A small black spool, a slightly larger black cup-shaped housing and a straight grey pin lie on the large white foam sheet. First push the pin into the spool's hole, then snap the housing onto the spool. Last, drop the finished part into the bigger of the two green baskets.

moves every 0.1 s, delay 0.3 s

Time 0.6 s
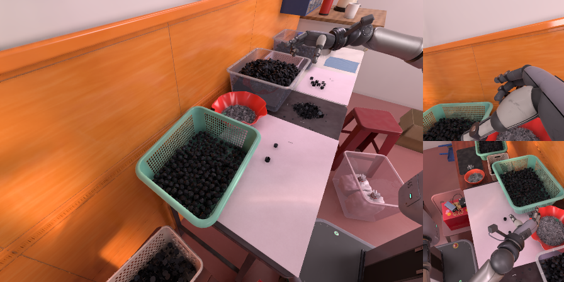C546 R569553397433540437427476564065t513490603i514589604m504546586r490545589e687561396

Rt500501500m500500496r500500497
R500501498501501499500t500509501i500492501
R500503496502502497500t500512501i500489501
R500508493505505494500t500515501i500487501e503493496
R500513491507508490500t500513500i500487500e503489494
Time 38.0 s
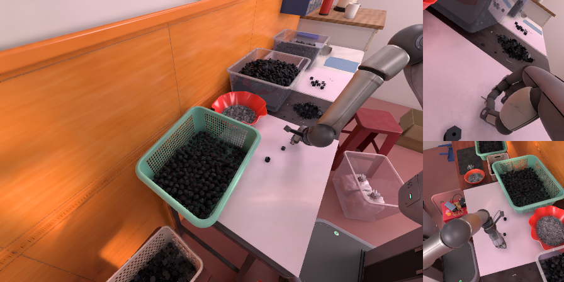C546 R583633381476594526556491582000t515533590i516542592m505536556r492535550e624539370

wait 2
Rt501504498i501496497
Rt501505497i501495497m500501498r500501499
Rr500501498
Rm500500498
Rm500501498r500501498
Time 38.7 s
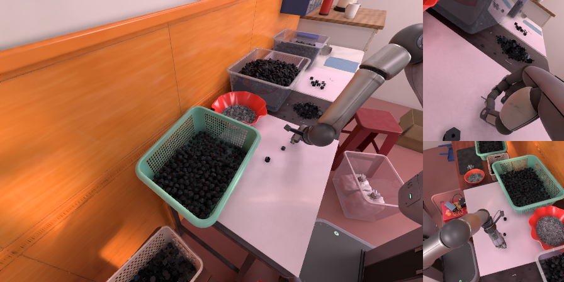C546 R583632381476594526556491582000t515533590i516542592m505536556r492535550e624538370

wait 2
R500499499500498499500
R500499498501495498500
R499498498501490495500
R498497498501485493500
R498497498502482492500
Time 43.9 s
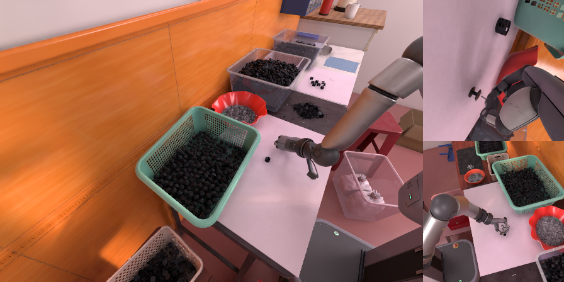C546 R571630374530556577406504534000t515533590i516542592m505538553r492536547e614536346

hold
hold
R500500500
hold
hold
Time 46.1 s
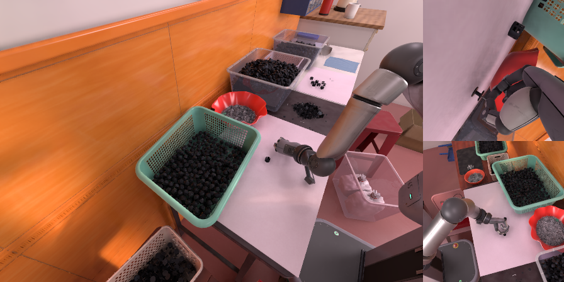C546 R571631374533545583406504535000t515533590i516542592m505538553r492536547e609543351

Rt502505497i501495497m500500499
hold
R500499499
R500498499
hold
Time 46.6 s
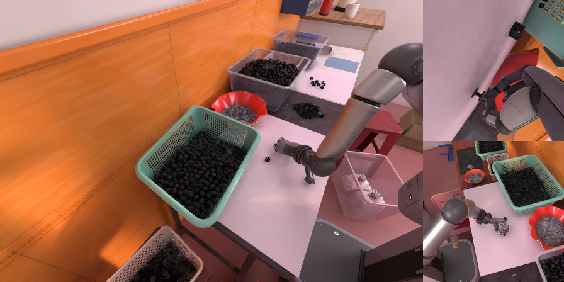C546 R571631374533545583406504535000t515533590i517542592m505538553r492536547e609543351

hold
hold
hold
hold
hold
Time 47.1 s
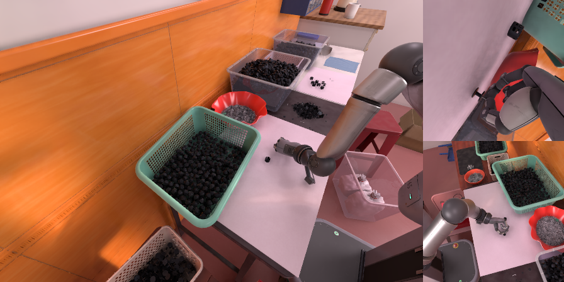C546 R571631374533545583406504534000t515533590i517542592m505538552r492536547e609543351

hold
hold
hold
hold
hold
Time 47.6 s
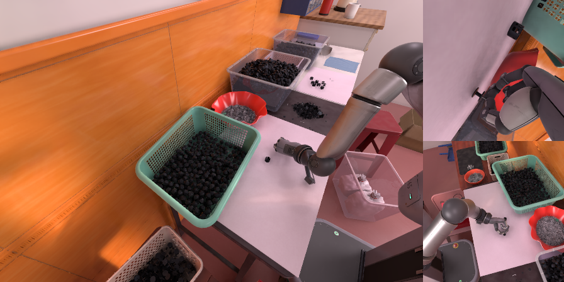C546 R571631374533545583406504535000t515533590i517542592m505538552r492536547e609543351

hold
hold
hold
Rt502505498i500494496
hold
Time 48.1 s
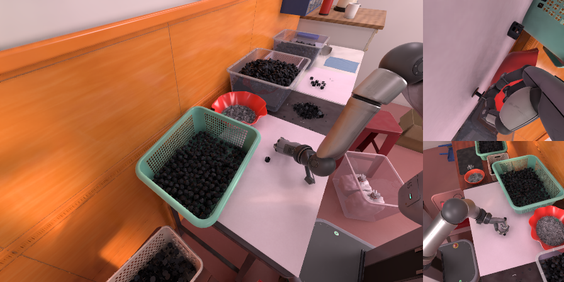C546 R571631374533545583406504535000t515533590i517542592m505538552r492536547e609543351

hold
Rt501505498
R501499500t500505498
R501497501
R501495502498500501500t500505497
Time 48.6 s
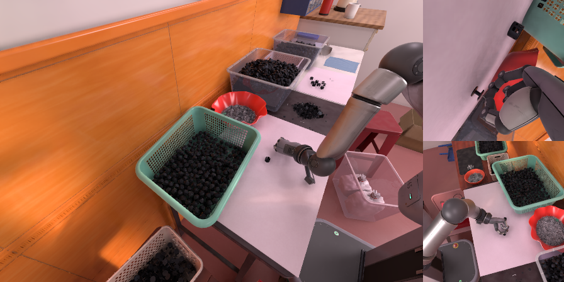C546 R571631374533545583406504535000t516533590i519542592m505538552r492536547e609543351

R502493503494500503500t501505497
R503494504490500504500
R505496506485501506500
R505499507482501507500
R505501507480502508500
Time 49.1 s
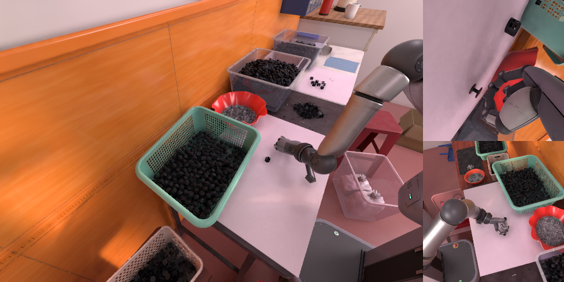C546 R572630374532546582406504534000t515533590i519542592m505538552r492536547e611541353

R505502507479501509500
R505502507479501509500
R505502507479501509500
R504502507479502509500
R504502507479502508500
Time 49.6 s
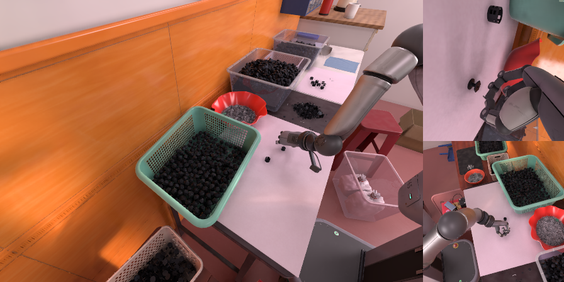C546 R573630377526571565406503535000t515533590i519542592m505538552r492536547e623537365

R505502507479501508500
R505502506479501509500
R505502507479501509500
R504503507479501509500t502506497e537517529
R504503507480501508500e536519526
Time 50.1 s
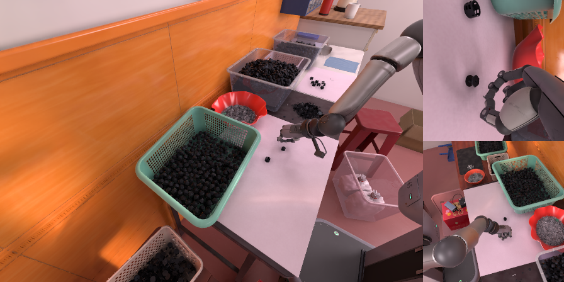C546 R575632380516591537407501536000t515533590i519542592m505538552r492536547e638538380

R505503507480502508500
R505503506481502508500
R504504505483501508500
R502506503487501505500
R501508502492500503500
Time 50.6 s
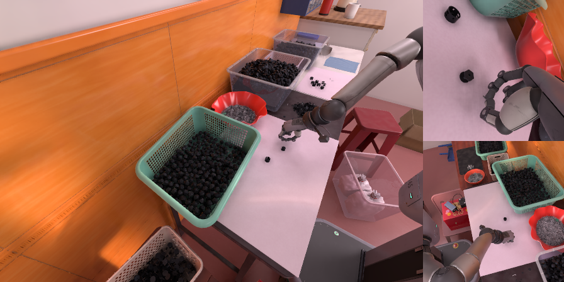C546 R577634382503600506407501538000t515533590i519542592m505538552r492536547e655545391

R500507501496500501500
R500506500
hold
hold
Rt503507496i499493494
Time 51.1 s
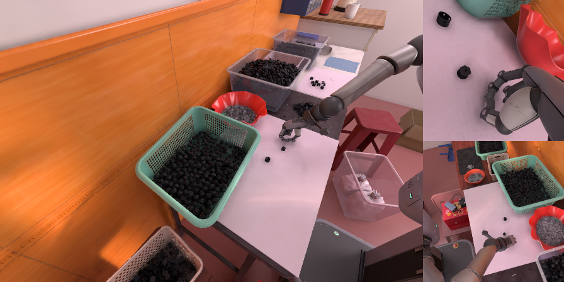C546 R578636383495599487408500539000t515533590i519542592m505538552r492536547e662551396

Rt503508496i499491494
Rt503509495i500491494
Rt501506497i500495497
Rt500502499i500498499
Rt500499500i501501500
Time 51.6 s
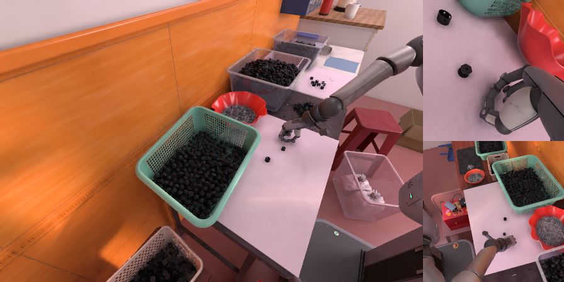C546 R578637383495599487408500539000t516533590i517542591m505538552r492536547e662551396

Rt500498500i501502500
Rt500496500i501504500
Rt500495500i501505501
Rt499492501i499510501m500499504r500499504
Ri499508500m500499505r500497505
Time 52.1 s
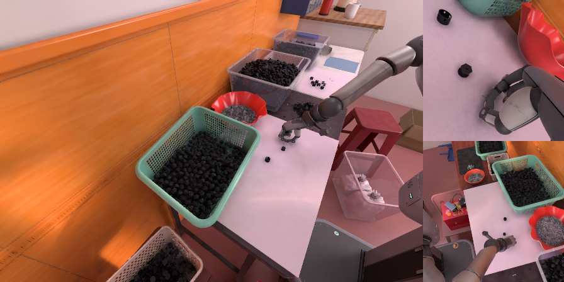C546 R578637383495599487408500539000t516532590i517543592m505538552r492536547e662552396

Rt499495501i498507500m500498507r500498506
Rt499496500m500499506r500499505
Rt499497500i499501500m500500505r500500504
Rt499497500
Rt499501499i499498499
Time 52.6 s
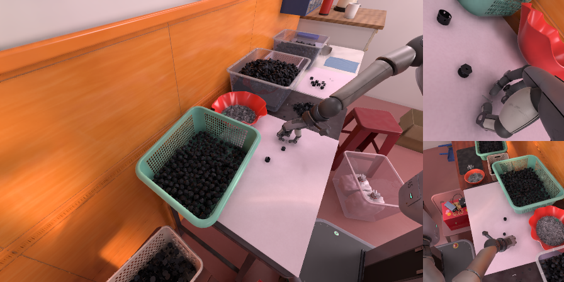C546 R578637383495599487408500539007t515525591i516553592m505537557r492534551e662551396

Rt500505498i500496498m500500499r500500499
Rm500500497r500500497
hold
Rt500500501i499502501m500500502r500500502
Rr500500503
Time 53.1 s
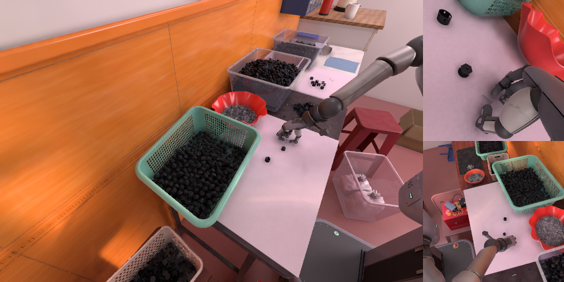C546 R578637383495599487408500539008t514524590i515552591m505537562r492534555e662552396

R500499499
Rt500499501
hold
hold
R500499499498500502500
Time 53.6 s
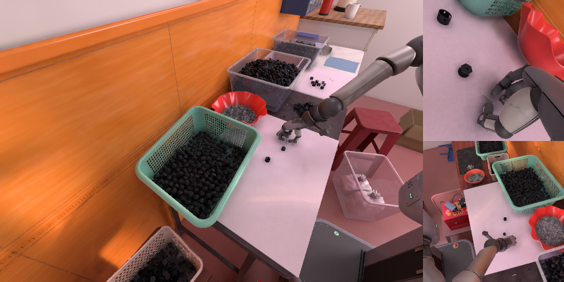C546 R578637383495599487408500539006t514526590i515553591m505536562r492534556e662552396

R500499499496499504500
R500499501492498507500
R500499502489497509500
R500500502488497510500
R500500502489498510500
R500502501493498507500
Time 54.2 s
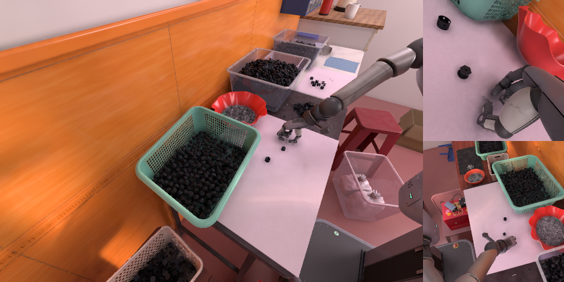C546 R578637383489597480407497537007t514525591i515553591m505536562r492534556e665553397

R500502500496499504500
hold
hold
hold
Rt500504500i501495500
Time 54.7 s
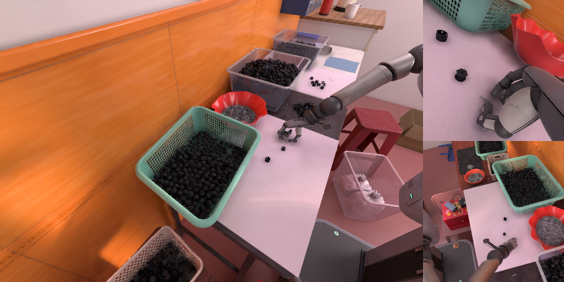C546 R578637383479592468407491535007t515526590i515553591m505536562r492534556e670558399

hold
hold
Rt499503501i500495500
Ri500495500
Rt499502501i500495500
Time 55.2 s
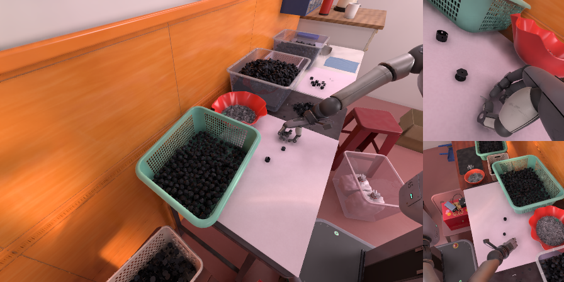C546 R578637383479592468407491535002t515528590i516549592m505536562r492534556e671559399

Rt499503500i500496499
Rt499504500
Ri500498500
Rt499504500i500499500
hold
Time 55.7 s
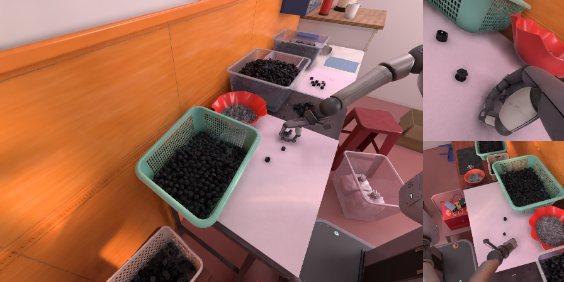C546 R578637383479592468407491535000t515531590i516543591m505536562r492534556e671559399

Rt499504500
Rt500500499i501498499
Rt500502498i501495497m500500498r500500498
Rt500503498m500500497
Rt500503499r500500497
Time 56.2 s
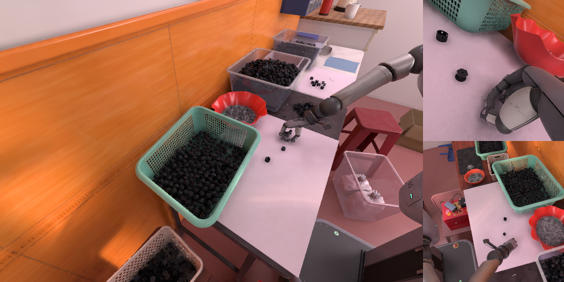C546 R578637383479592468407491535000t515534590i516544592m505536562r492534556e671559399

Rm500500497
Rm500500497r500500498
Rr500500498
Rm500500497r500500498
hold
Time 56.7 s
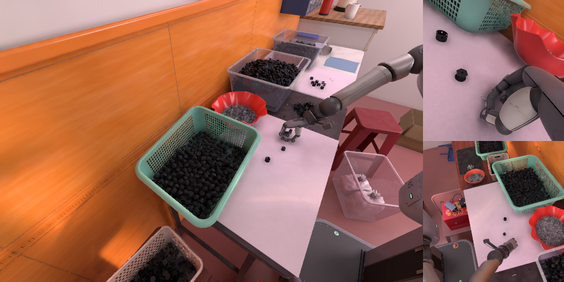C546 R578637383479592468407491535000t515533590i516543592m505537559r492534553e671559399

Rm500500498r500500498
hold
hold
hold
R500500500m500501499r500501499
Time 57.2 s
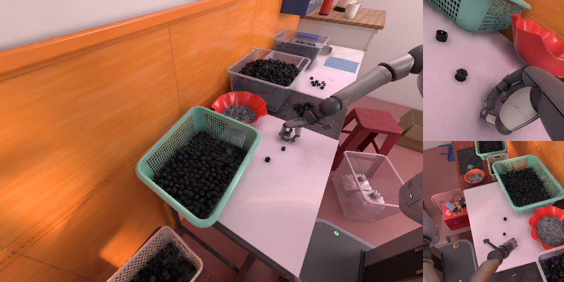C546 R578637383479592468407491535000t515533590i516543592m506537555r492534550e671559399

R500498500
R499495500
R499492499t500503499
R500491499t500502499i501498499m500500501r500500501
R500491499m500499502
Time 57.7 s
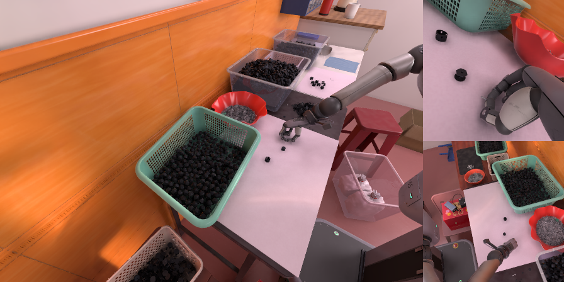C546 R578637384479592468407491535000t515533590i516543592m506538554r492535548e671559399

R500493499r500500502
R499494499m500499502
hold
hold
hold
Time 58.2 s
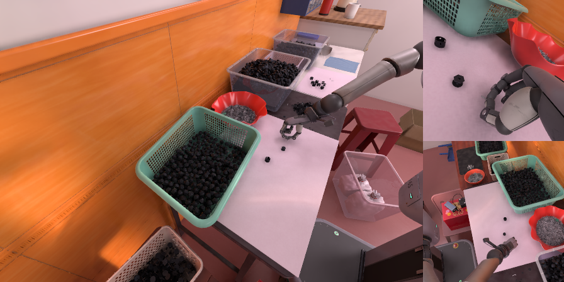C546 R578633383479592468407491535000t515533590i517542592m506537556r492535550e670554397

Rt500503498i500497498
Rt500505498i500495497m500501499r500500499
Rm500500498r500501498
hold
Rt501505497m500500498r500501498
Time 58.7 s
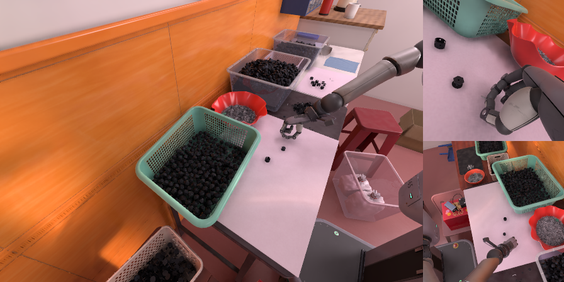C546 R577633383479592468407491535000t515533590i517542592m506536557r492535550e670553396

hold
Rm500501498
hold
R500501499
R500503499501500499500
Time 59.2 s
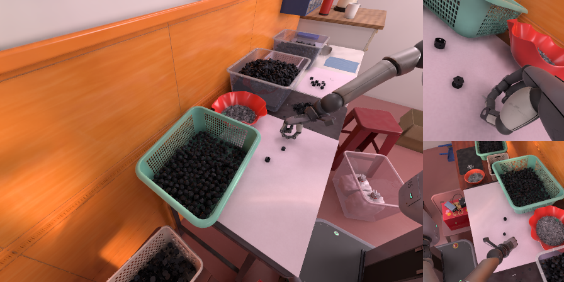C546 R577633383479592468407491535000t514533590i516542592m506537554r492536548e670553396

R500507499502500499500
R500509499502500499500e504517507
R500508499502500499500e504517507
R500506499e503513505
R499503499501500500500e500505502
Re500502501
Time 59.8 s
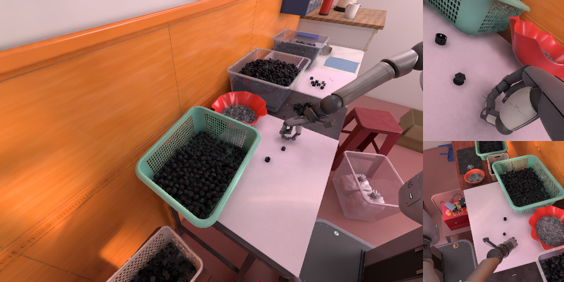C546 R577635383480593469407492535000t514533590i516542592m506538553r492536548e670556398

hold
hold
hold
Rt501504498i501496498r500500499
Rt500501499i500499499r500500499
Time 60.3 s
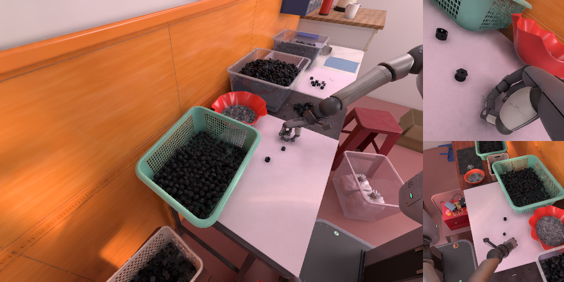C546 R577637383480593470407491535000t514533590i516542592m506538553r492536548e671559399

Rt500499500i500501500r500500501
Rt500498500i500502500r500500501
Rt500496500i500504500
Rt500492500i499510500m500499502r500499502
Rt500494500m500500505r500499504
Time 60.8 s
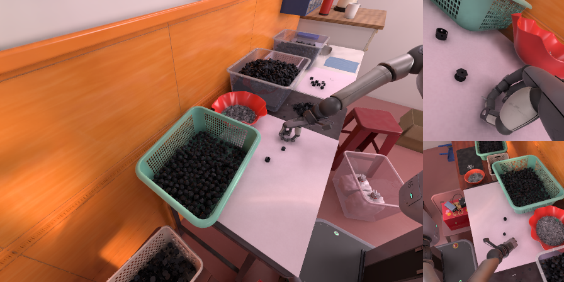C546 R577637383480593470407491535000t514533590i516543592m506538553r492536547e671559399

Rm500500505r500498505
Ri499503500m500500505r500499505
Rm500500505
Rr500500502
hold
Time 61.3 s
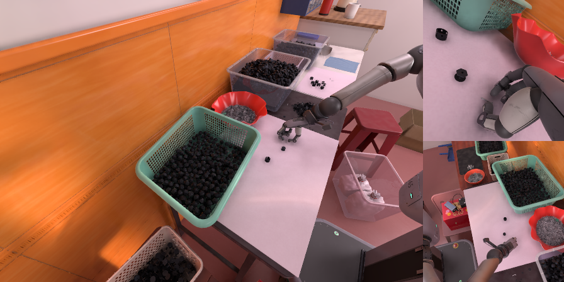C546 R577637383480593470407491535006t515526590i515553592m506537557r492535552e671559399

Rt500499501
hold
Rr500500501
hold
hold
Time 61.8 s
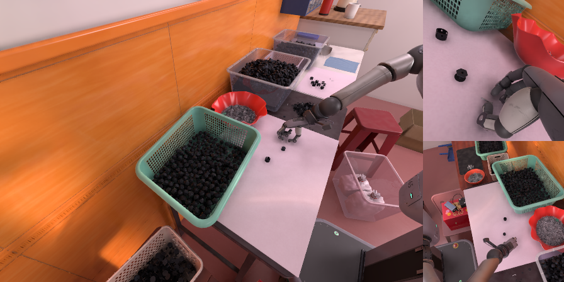C546 R577637383480593470407491535007t515526590i515554592m506537562r492534555e671559399

R500500499500498500500
R500500499500495500500
R499501499500492500500
R499501501501491500500
R499501501501493500500
R499502502500496500500
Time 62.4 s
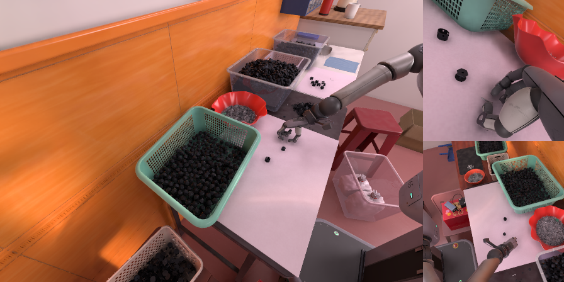C546 R577637383481593470406492533007t515526590i515554592m506537562r492534556e669557398

R500502501500498500500
Rt498499501
Rt497499501
R499501500
Rt496499501
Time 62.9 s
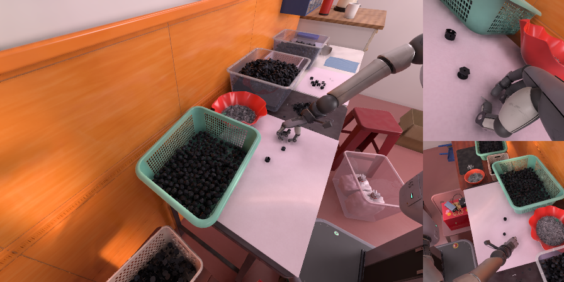C546 R577637384484594469403491524007t516526590i515554592m506537562r492534556e662549395

hold
hold
Rt496499501
hold
Ri500499500
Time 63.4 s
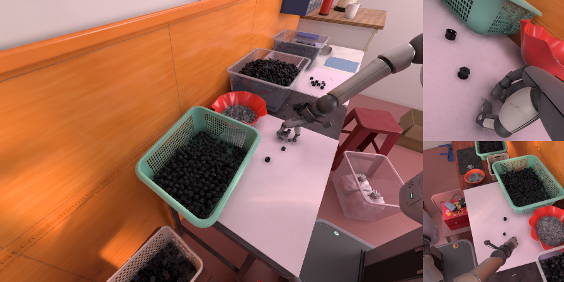C546 R577637384484594469403491523007t516526590i515554592m506537562r492534556e662549395

Rt499504500i501495500
hold
Ri501495500
Ri500495500
Ri500495500
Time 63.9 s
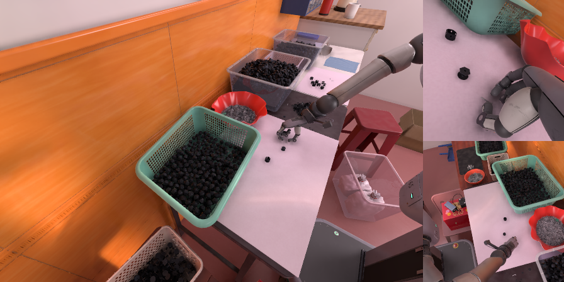C546 R577637383484594469403491524006t515526590i515553592m506537562r492534556e662549395

Rt499502501i500495500
Rt499503500
Rt499504500i500497499
Rt499504500
Rt499504501
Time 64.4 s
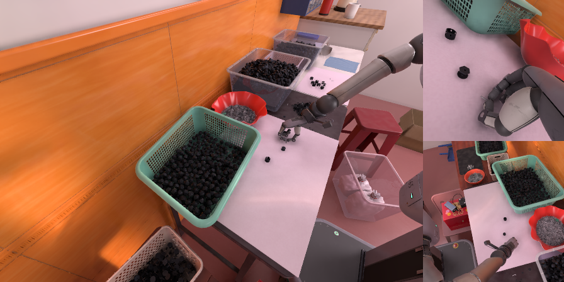C546 R577637384484594469403491523000t515529590i516545592m506537562r492534556e662549395

Ri500499500
Rt500499500
Rt500501499i501497498r500500499
Rt500502498i501495497m500500497r500500497
Ri501496497
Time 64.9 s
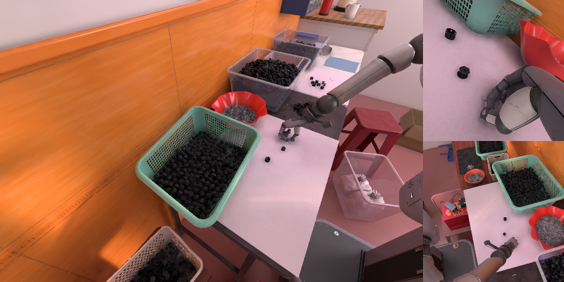C546 R577637384484594469403491523000t515533591i516543592m506537562r492534556e662549395

Rt500503499
Rm500500497r500500498
Rr500500498
Rm500500497r500500498
hold
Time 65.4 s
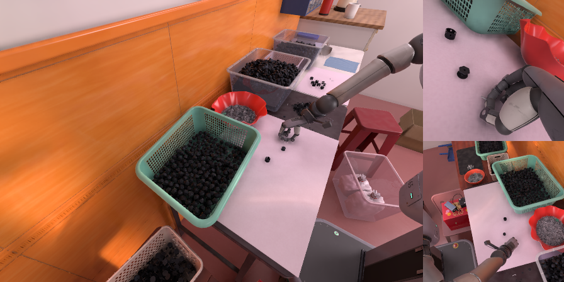C546 R577637384484594469403491523000t515533590i516542591m506537559r492534553e662549395

Rm500500498r500500498
hold
hold
Rm500500499r500501499
hold
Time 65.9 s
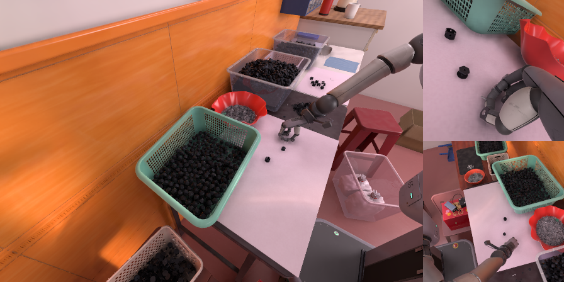C546 R577637384484594469403491523000t515533590i516542591m506537556r492534550e662549395

R500500499
R500498499
R500496499
R499493499t500502499i500497498
R500491499i500498499m500500501
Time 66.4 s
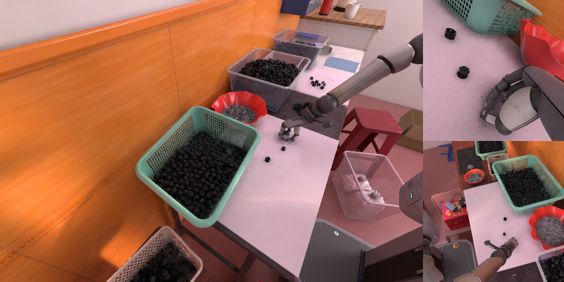C546 R577637384484594469403491523000t515533590i516543591m506537554r492535549e662549395

R500491500m500500502r500500501
R500492499
R500494499m500500502r500500502
hold
hold
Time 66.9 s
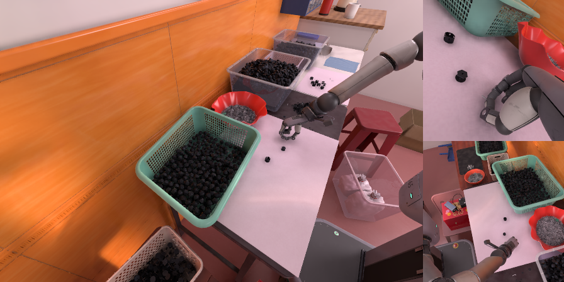C546 R577634384484594469403491524000t515533590i516542591m506537555r492535549e661545392

hold
R499499498502501499500
R498499496505501498500t501504498i501496498
R497498493510502495500t501505497i501495497m500500498r500500498
R496498491515503493500
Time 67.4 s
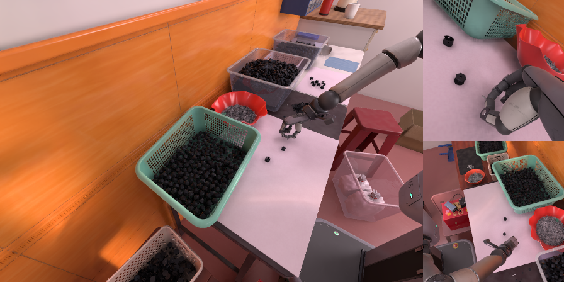C546 R577633384484594469403491524000t515533590i516542591m506537557r492535551e660543391

R495496489518504492500m500500498e499510506
R494496489519505492500m500500498r500501498
R494496489519505492500
R493496488520504492500
R493496487520504492500
